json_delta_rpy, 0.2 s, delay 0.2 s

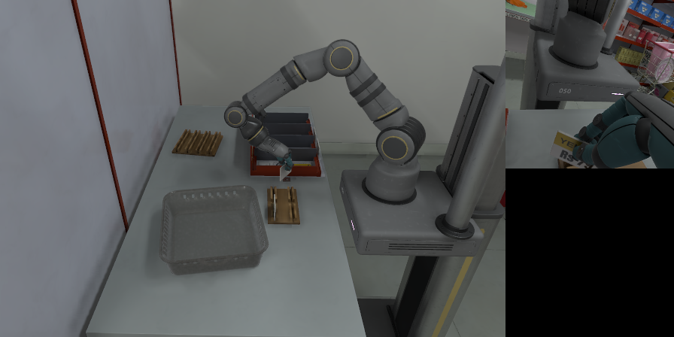R 348 -76 96, -31 -27 -91, -75 66 6, 0, tips 12 33 105, 20 43 106, 5 45 105. Base. Camera 432 897 731, 1 -83 -55, -100 -2 0

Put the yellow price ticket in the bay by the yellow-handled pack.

{"arm": {"position": {"x": -9.6, "y": -9.7, "z": 1.6}, "rotation": {"roll": -0.3, "pitch": 0.8, "yaw": -10.6}, "grip": 0.01}}
